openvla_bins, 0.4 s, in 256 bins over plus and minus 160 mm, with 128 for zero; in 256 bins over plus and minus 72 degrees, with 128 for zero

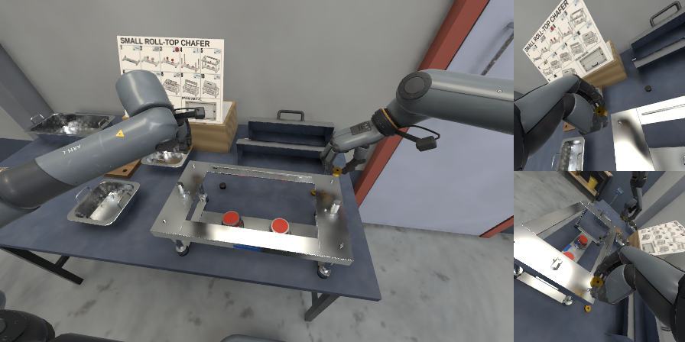R 214 -5 529, -1 70 72, -99 -12 11, 17, tips 17 31 123, 25 67 125, 6 63 124, -14 43 56. L -202 -71 568, -1 70 72, 18 71 -69, 17, tips 17 -32 123, 25 -66 124, 6 -65 124, -14 -42 56. Base. Camera 604, 0 -70 -71

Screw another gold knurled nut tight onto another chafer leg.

127 130 129 128 128 128 5 128 127 128 128 129 128 128 128 128 128 128 128 136 140 131 128 117 117 7 128 128 128 128 128 128 128 128 128 128 128 128 128 128 128
